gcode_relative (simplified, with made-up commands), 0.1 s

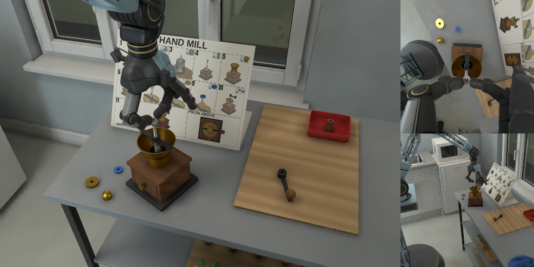R 698 3 222, 0 0 -100, 94 -35 0, 10, tips 0 -19 158, 30 107 171, 0 15 160, -30 102 174. Base. Camera 107 -351 769, 70 28 -66, 35 -94 -3

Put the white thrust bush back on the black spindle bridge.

G91 G1 X0.0 Y0.0 Z0.0 A0.0 B0.0 C0.0 S0.0
